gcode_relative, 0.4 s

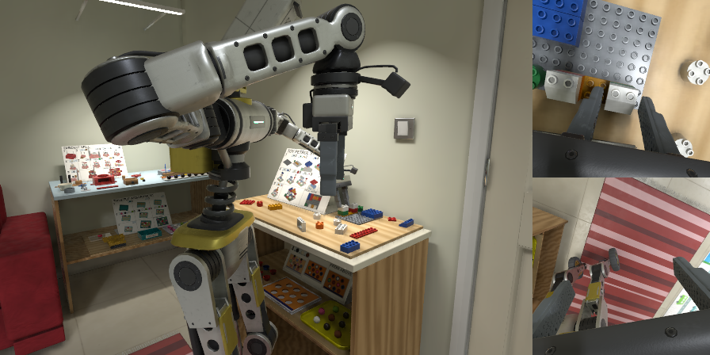R 350 -330 351, 0 0 -100, 0 -100 0, 110. L 297 555 72, 24 -18 -96, -58 -81 1, 40. Base. Camera 402 -811 442, -31 93 -18, 95 31 -2

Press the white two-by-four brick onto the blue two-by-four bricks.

T2 G91 G1 X2.4 Y-24.4 Z31.0 A1.7 B2.6 C19.9 S40.3
